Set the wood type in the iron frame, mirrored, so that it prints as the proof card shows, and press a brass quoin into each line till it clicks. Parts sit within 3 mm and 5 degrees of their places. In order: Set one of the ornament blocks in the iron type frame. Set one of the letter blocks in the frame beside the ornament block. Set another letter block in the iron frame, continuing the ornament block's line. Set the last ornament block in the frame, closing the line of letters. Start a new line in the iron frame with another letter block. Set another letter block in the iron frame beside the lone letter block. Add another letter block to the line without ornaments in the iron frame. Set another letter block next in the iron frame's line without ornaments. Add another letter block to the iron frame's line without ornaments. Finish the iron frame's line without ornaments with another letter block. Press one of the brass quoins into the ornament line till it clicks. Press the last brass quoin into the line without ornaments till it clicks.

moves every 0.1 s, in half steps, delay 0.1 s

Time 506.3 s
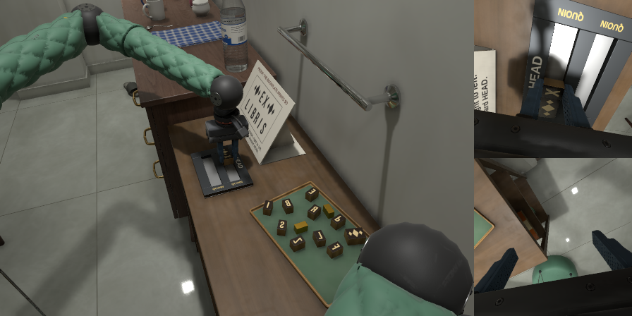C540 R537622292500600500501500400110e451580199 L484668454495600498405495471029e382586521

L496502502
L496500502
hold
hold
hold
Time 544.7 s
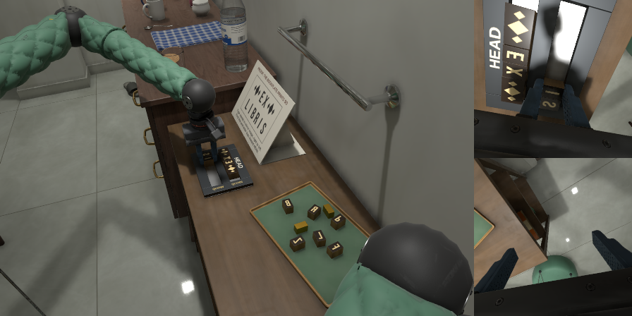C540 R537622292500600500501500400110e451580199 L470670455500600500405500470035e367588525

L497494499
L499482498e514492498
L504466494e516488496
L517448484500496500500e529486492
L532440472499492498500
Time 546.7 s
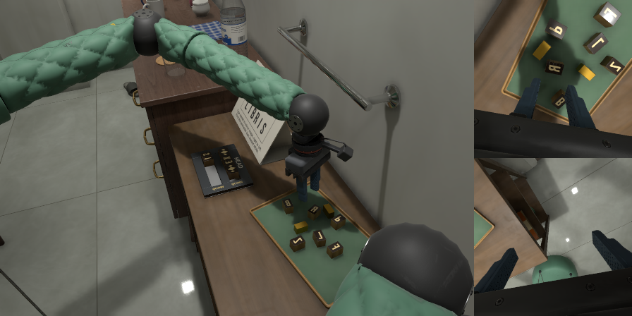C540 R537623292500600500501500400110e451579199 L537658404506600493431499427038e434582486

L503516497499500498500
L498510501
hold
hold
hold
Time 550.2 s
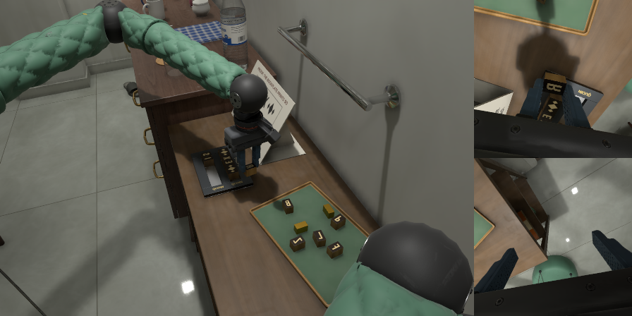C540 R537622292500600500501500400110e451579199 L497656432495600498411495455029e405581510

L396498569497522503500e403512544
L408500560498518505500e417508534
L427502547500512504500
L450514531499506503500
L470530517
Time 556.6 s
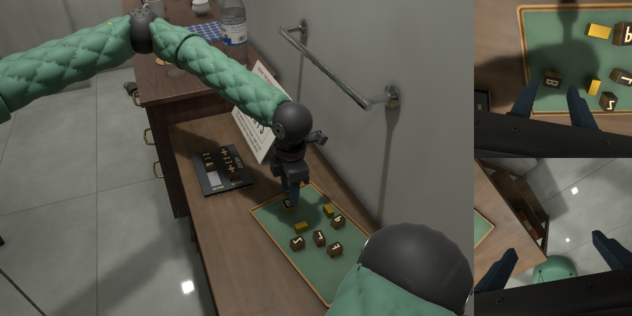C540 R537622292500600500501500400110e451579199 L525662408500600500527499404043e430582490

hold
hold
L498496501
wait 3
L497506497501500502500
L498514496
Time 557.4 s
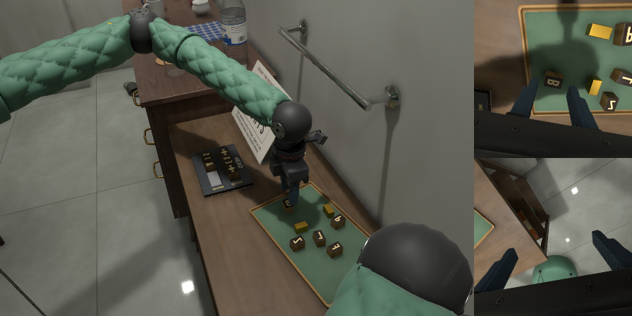C540 R537622292500600500501500400110e451580199 L524662409500600499527499404043e430582491

L498522496
L497526497
L497526499
L498518501
L497508499
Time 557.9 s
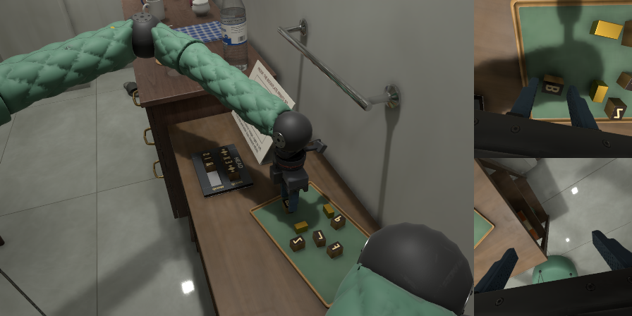C540 R537623292500600500501500400110e451580199 L524668408499600500527500404043e431585490

L497502499500500500472
hold
L499498498
hold
hold
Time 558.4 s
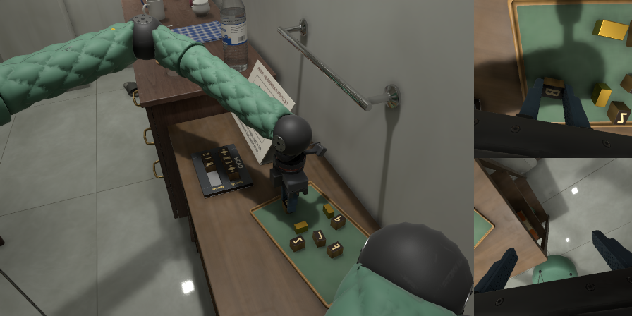C540 R537622292500600500501500400110e451580199 L524670408499600500527500404029e431586490

hold
L497482499
L496464502502502499500
L486442508502512499500e498476501
L470430517500526500500
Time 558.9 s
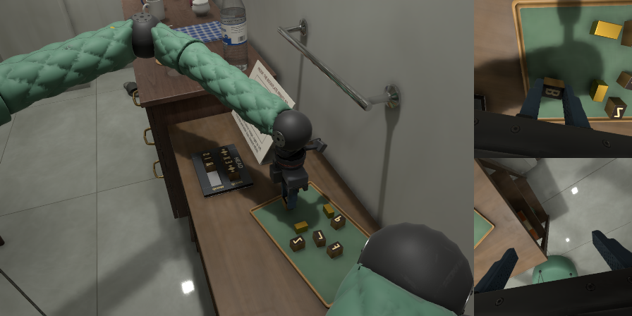C540 R537623292500600500501500400110e451580199 L524667408500600500527500404029e431585490

L449444529499546503500
L429468544498564505500
L418486553498578505500e442502548
L408494560497588503500e431504552
L404496561495590504500e424508553
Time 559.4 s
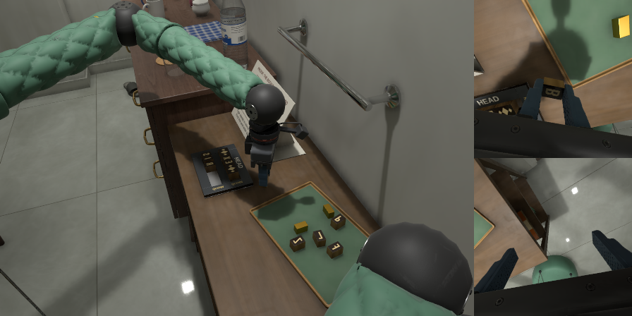C540 R537622292500600500501500400110e451580199 L507656419498600499471499404029e417580501

L402498562496590506500
L404498561495586504500
L406498560495582504500
L415498552495566504500
L432502541495546504500e446504522
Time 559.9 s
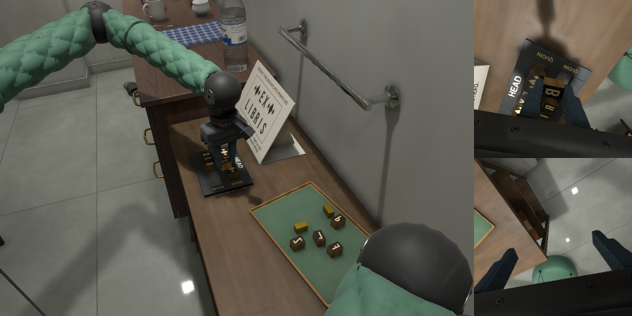C540 R537622292500600500501500400110e451580199 L482656436494600498412493454029e392583517

L451516529497528503500
L474526515500512500500
L488528507
L494522502
L497510499
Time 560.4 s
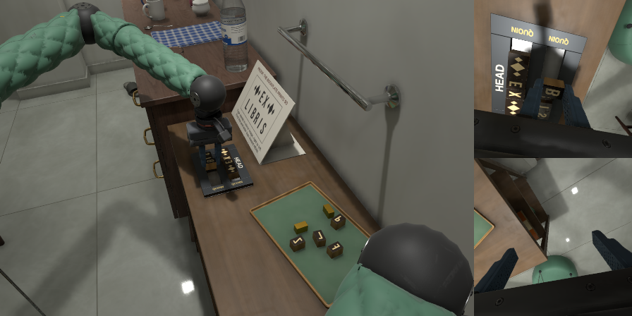C540 R537623292500600500501500400110e451580199 L473662442492600498405491470029e380585521

hold
L499496498
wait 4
L498498496
hold
L499496498
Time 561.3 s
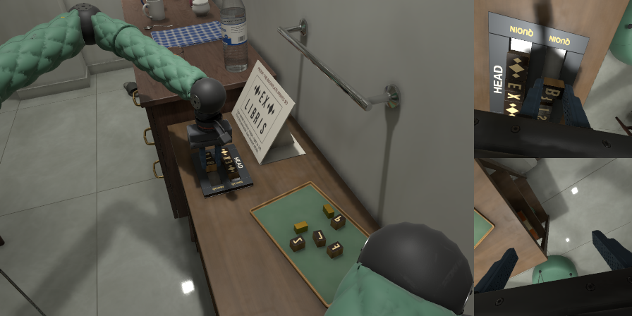C540 R537622292500600500501500400110e451580199 L473663442492600498405492470029e381586521

hold
hold
L499502503498500501500
L500510504
L500512504
L498512501
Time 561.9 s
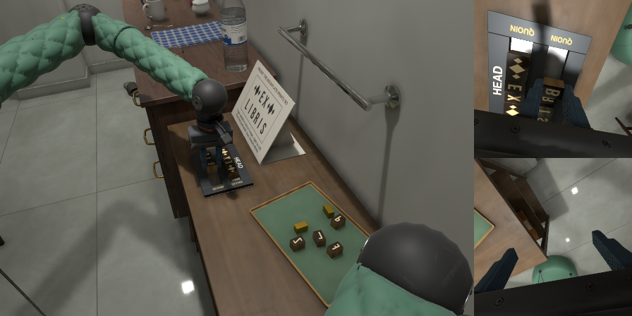C540 R537622292500600500501500400110e451580199 L474665442491600497405491470029e380586521

L498510501
L498506501
L500502500
L502500499
L500502500503500497500
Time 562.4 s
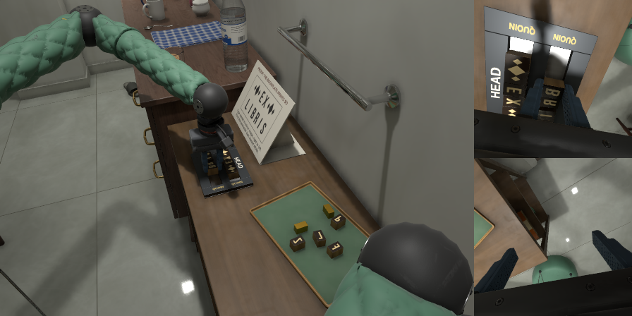C540 R537622292500600500501500400110e451580199 L474668443491600497405491470029e381587521

L498506501503500490500
L497508503504500488500
L495506504504500488500
L496504506
L495500509501500497500
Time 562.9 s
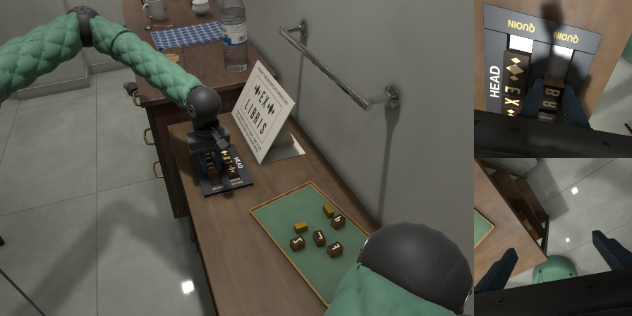C540 R537622292500600500501500400110e451580199 L473670444499600499405499470029e378588522

L495498509
L496496506
L497496503
L498498501
L498498501
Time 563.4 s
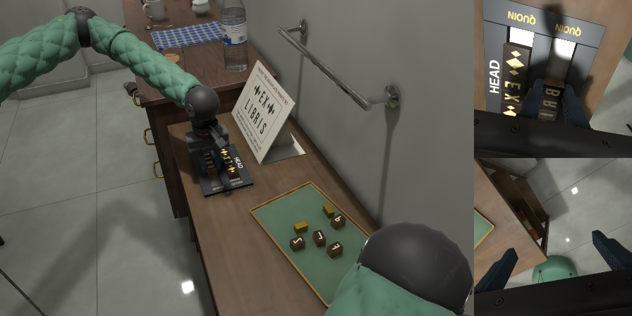C540 R537622292500600500501500400110e451580199 L473670446499600500405499470029e376588523

hold
hold
hold
L499498498500500500514
hold
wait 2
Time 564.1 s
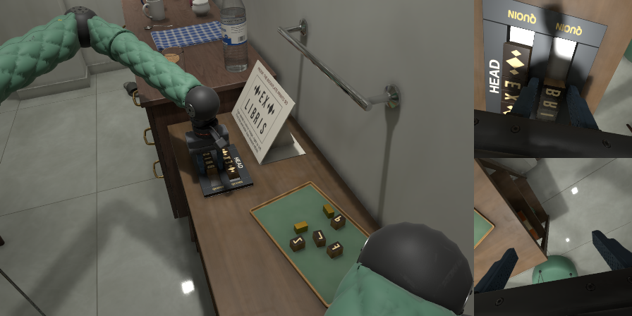C540 R537622292500600500501500400110e451580199 L473670446499600499405499470043e376588523

L497488497
L498474496
L511456489500496500500
L528440478500490500500e539482489
Re507500512 L549444461499484498500e568478476
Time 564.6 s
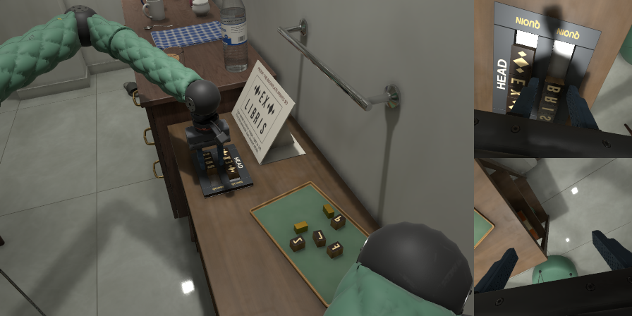C540 R537622292500600500501500400110e451580199 L474664444499600499405499468043e376587523

L571464441497476499500
L587484428497470499500
L597492419497466499500
L600496418497466497500e622494433
L600496418498466496500e616492429
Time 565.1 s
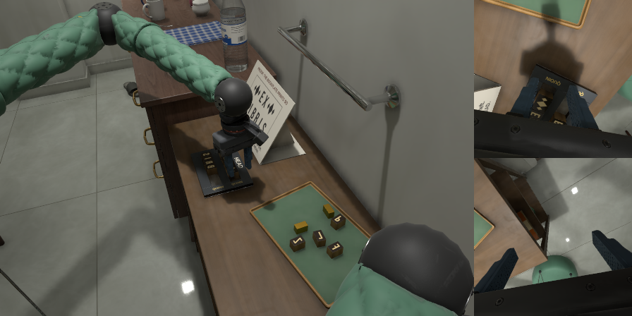C540 R537623292500600500501500400110e451579199 L494658429500600498415499447043e399584513

L602494417498464496500e616500420
L603496414498464496500e610502416
L602498417498464494500
L604498416498464494500
L605496418498464494500e597508400
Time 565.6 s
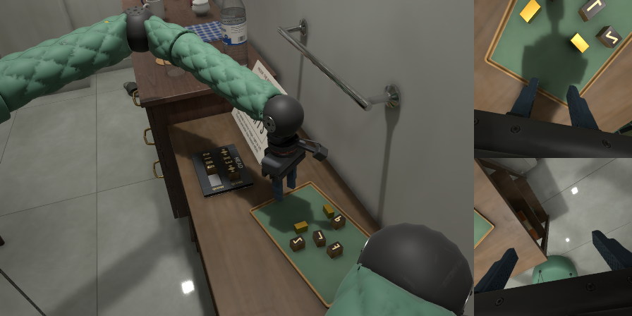C540 R537623292500600500501500400110e451579199 L525658405504600496440499420043e427582493

L603496419498466494500e591506396
L604494416498466494500
L602496417498466496500
L595498422500470496500
L587498432500476496500e567516384
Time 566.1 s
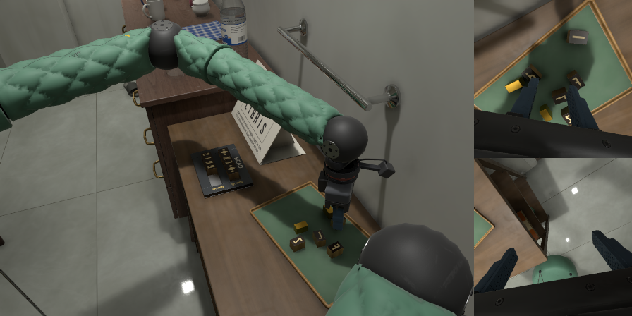C540 R537623292500600500501500400110e451579199 L553658382507600496467499405043e449583467

Re509516511 L568500449501484497500e550514400
L545508467499492498500e536520425
L525516481499496498500
L507518497
L498514501
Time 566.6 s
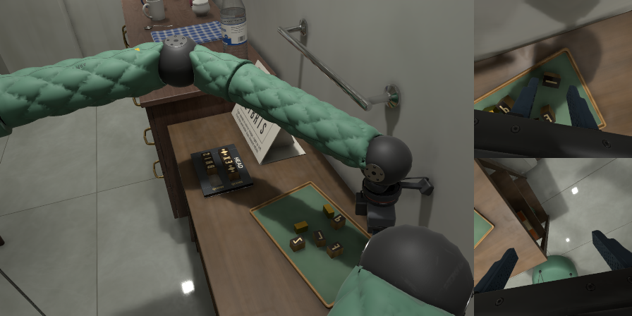C540 R537623292500600500501500400110e451580199 L567660371509600497478499402043e460585448

L497506503
hold
hold
L498496501
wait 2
L497496503
hold
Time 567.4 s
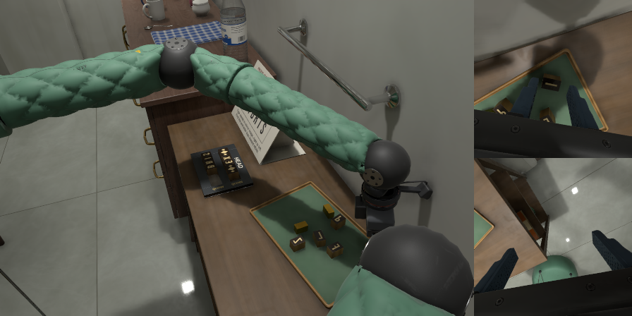C540 R537623292500600500501500400110e451580199 L567662371509600498478500402043e460586447

L497496503
hold
hold
L498506501
L497514499
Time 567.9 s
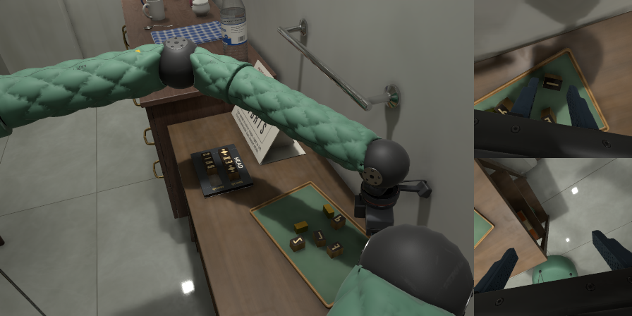C540 R537623292500600500501500400110e451580199 L567662372509600498478500402043e460586448

L497522499501502497500
L500522500
L499522503500500500500
L498518501
L498510501
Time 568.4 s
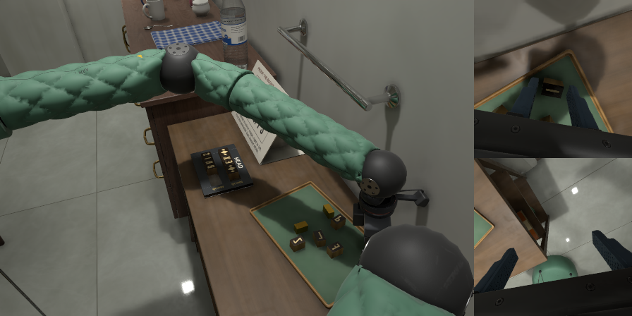C540 R537623292500600500501500400110e451580199 L567669372510600498477500403043e460589447

L498502501500500500472
hold
hold
hold
hold
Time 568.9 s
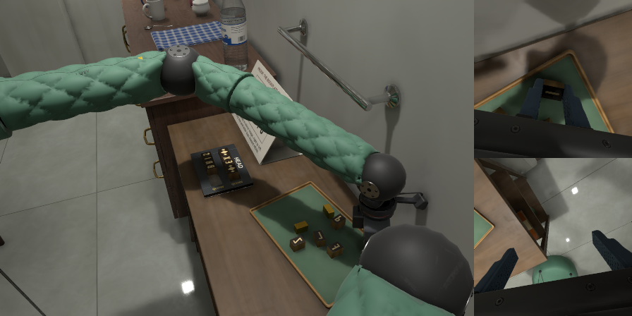C540 R537623292500600500501500400110e451580199 L567670372509600498477500403029e460591447

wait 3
L496482502
Re511508515 L494466502e504492490
L485444511500504500500e499482503
L468434522500512500500e488476524
L445444540498518501500
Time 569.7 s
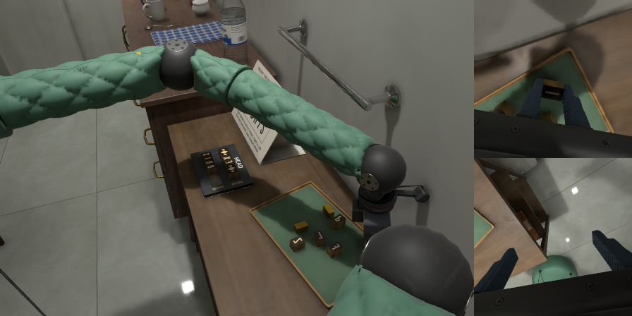C540 R537623292500600500501500400110e451580199 L566664373510600498476500403029e459587449

L423468555499526503500
L407486568500532504500
L396494577498536505500e437504595
L390498580497538503500e431504595
L389500578497538503500e427508591
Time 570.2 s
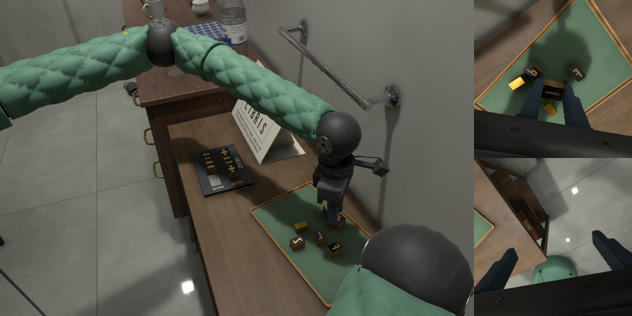C540 R537623292500600500501500400110e451580199 L545656388508600495453499412029e445582473

L391500577500536504500
L390500580500538504500
L389498578498538505500
L388500580498538505500e411512573
L391500577497536503500e412508564
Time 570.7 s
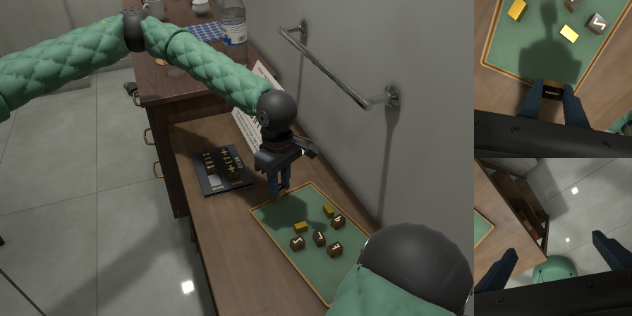C540 R537623292500600500501500400110e451580199 L516656409503600491425496434029e421583499

L390498575497536503500e405510563
Re506506510 L389498576497536503500e401512558
L393498576497534503500e400512552
L406502567497526503500e411512541
L422504553497518503500e433508525
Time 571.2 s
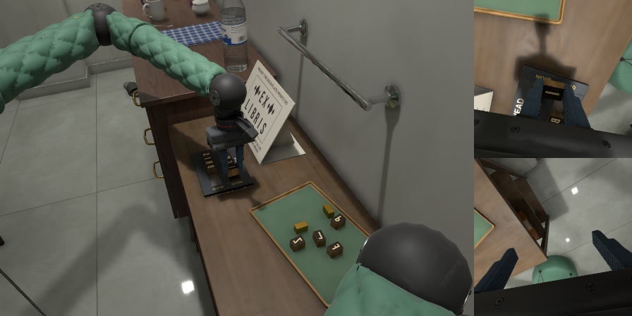C540 R537623292500600500501500400110e451579199 L487656430498599488408493462029e391585517

L449518534500510504500
L470528521501504502500
L486528508
L494522502
L497510499
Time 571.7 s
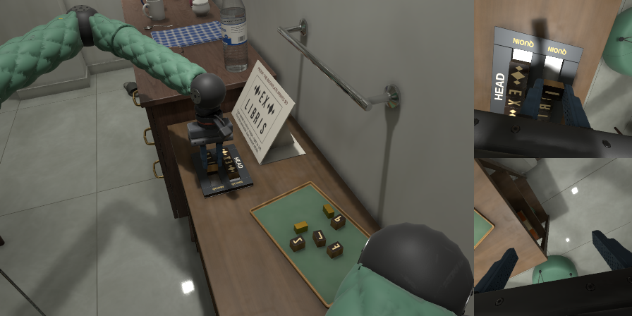C540 R537623292500600500501500400110e451580199 L475662439495599487405491470029e378587522

hold
hold
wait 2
L498498496
L500498496
hold
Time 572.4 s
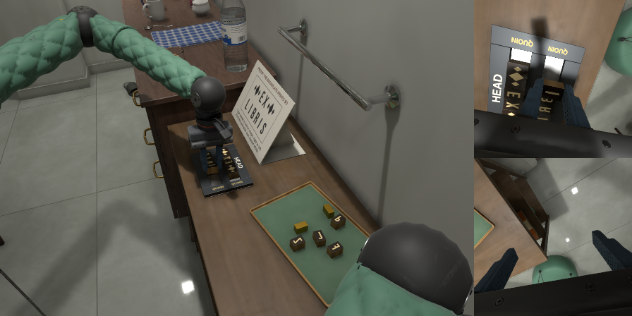C540 R537622292500600500501500400110e451580199 L474663439495599487405491470029e378588522

hold
hold
L497502499500502500500
L497506499
L498510501
L498510501
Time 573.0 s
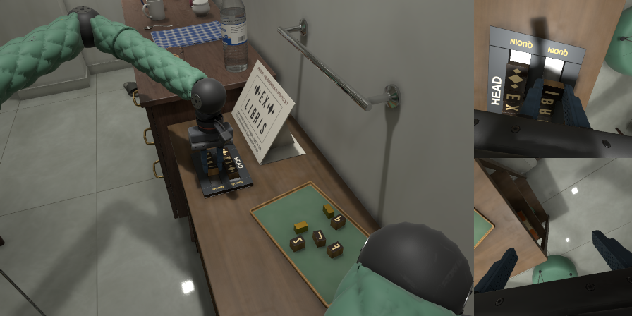C540 R537622292500600500501500400110e451580199 L474665439495599487405491471029e379588522

L498510501
L498506501502500499500
L500504500
L502502499
L500502500500500496500
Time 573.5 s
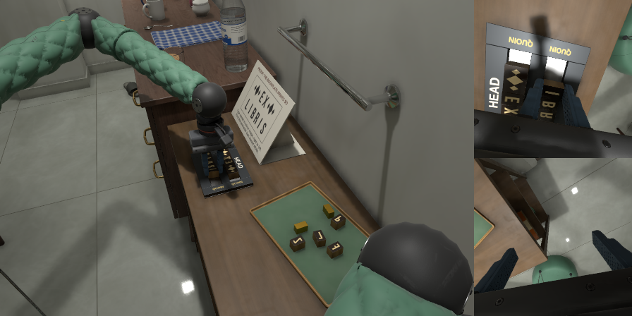C540 R537622292500600500501500400110e451580199 L475667439495599488405491471029e379589522

L498504501503500490500
L496506502504500488500
L494506502504500490500
L496504502503500492500
L498500501
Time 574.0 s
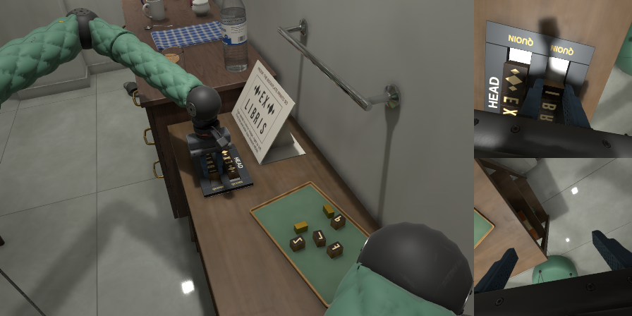C540 R537622292500600500501500400110e451580199 L474670440502600490405499470029e376590523

L498498501
hold
hold
hold
L497498499500500500510
L497498499500500500508
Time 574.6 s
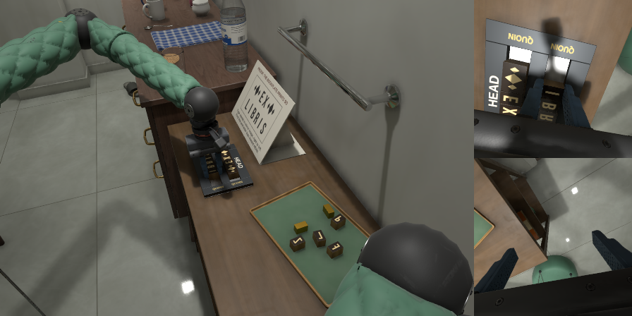C540 R537622292500600500501500400110e451580199 L474670440503600491404500470029e376590523

hold
hold
L499488498
L500476496
L510458487500494500500
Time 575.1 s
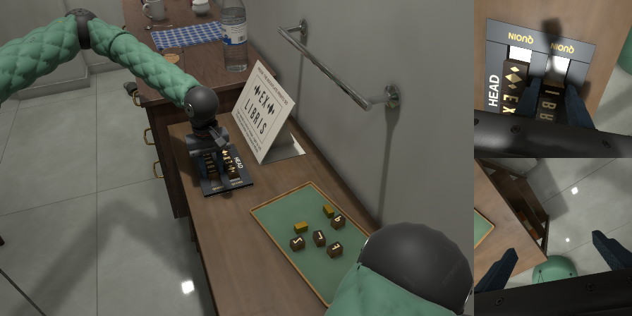C540 R537622292500600500501500400110e451580199 L474669440503600491405500470037e375590523

L523440478503482501500e541484485
L544442460503468501500e568482476
L566462440503454501500e597480462
L579484424503442503500e620488449
L591490415503434503500e631492435
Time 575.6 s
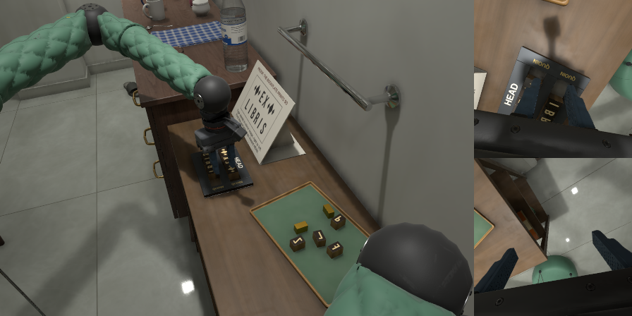C540 R537623292500600500501500400110e451580199 L486658430504600493416500445037e387586519

L595494411503432503500
L594496414503430503500
L594496412503430503500
L592496413503432503500e618500404
L594496412502432504500e613502397
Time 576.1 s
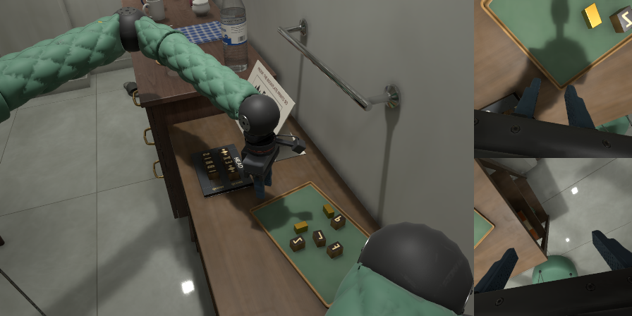C540 R537622292500600500501500400110e451580199 L512658407502600499466500406037e419584500

L594496414501434502500e604504395
L588498419501442502500e590506398
L578498427500454500500e579510403
L561500443500470500500
L539508463499484498500
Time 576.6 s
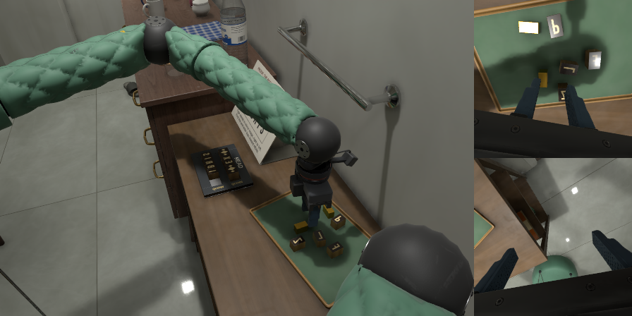C540 R537623292500600500501500400110e451580199 L535658385499600501518501402037e444583475

L522516480
L508518494
L499514498
hold
hold
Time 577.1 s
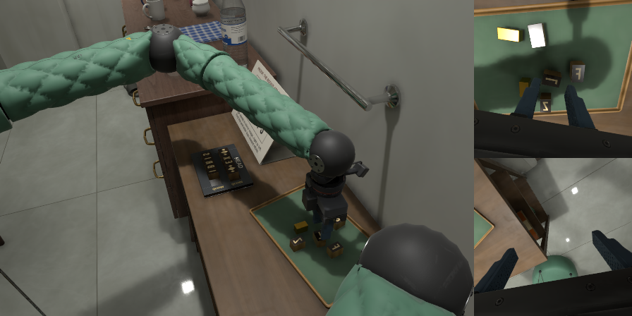C540 R537622292500600500501500400110e451579199 L540662381500600500522500402037e449586468

hold
hold
hold
L497498503
hold
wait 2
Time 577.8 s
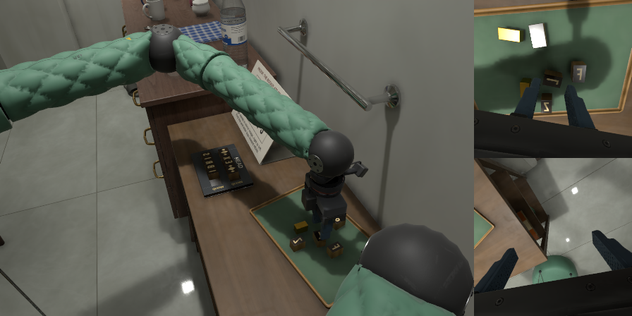C540 R537623292500600500501500400110e451579199 L540662382500600500522500402037e449586468

L501504502500498500500
L501514502500496500500
L501522502
L501524502
L500522500e512514482
L497516499
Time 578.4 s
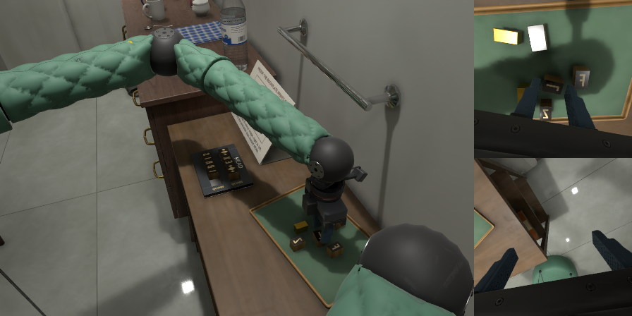C540 R537623292500600500501500400110e451579199 L540667382500600500524500403037e449588468

L497508499
L498502501498500501478
hold
L498498501500500500500
hold
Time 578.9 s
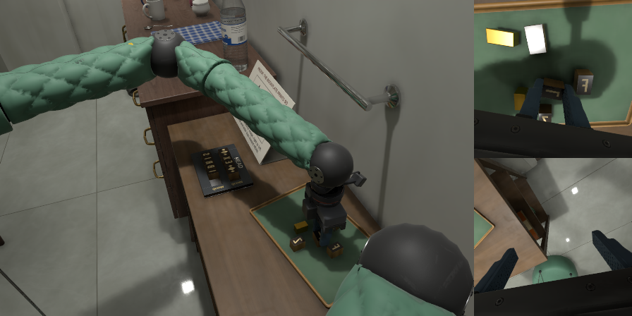C540 R537622292500600500501500400110e451580199 L540670382500600499524500403029e449589468

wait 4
L497498499
hold
hold
L497484499
L496468502
L487444510500508500500
L472434522500520500500
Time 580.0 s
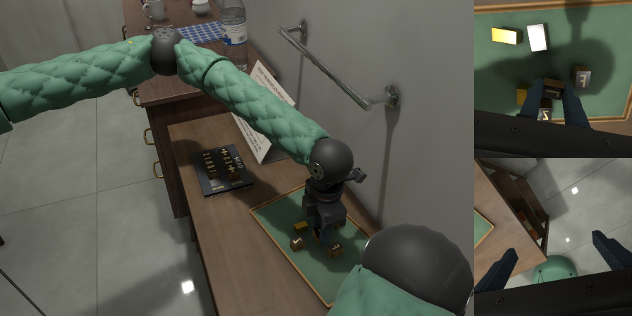C540 R537623292500600500501500400110e451580199 L540666382500600500523500403029e449588468

L449444540501536502500e471484540
L428464557499550503500e458492556
L412484571497564503500e441496572
L403496579498572505500
L398498583498574505500
